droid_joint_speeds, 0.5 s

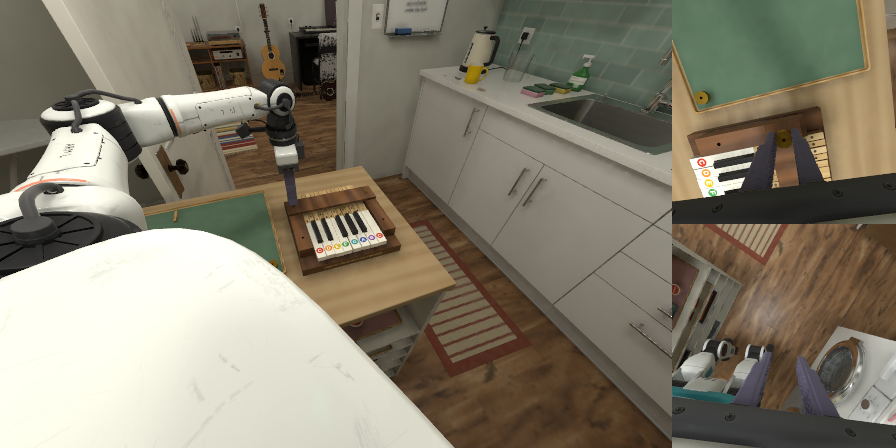R joints 88 70 -57 129 -69 114 -116, 310 -290 1075, 0 0 -100, -1 -100 0, 40. L joints 74 85 -76 89 -91 88 156, 397 549 919, 0 0 -100, 46 89 0, 24. Torso joints 374. Base. Head 48 44. Camera 125 61 1346, 48 53 -70, 75 -67 0

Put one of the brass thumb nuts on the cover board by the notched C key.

[0.00, 0.00, 0.00, 0.00, 0.00, 0.00, 0.00, 0.69, -0.05, 0.00, -0.02, 0.00, 0.00, -0.07, 0.00, 1.00, 0.000, 0.000, 0.000, 0.000, 0.00, 0.00]
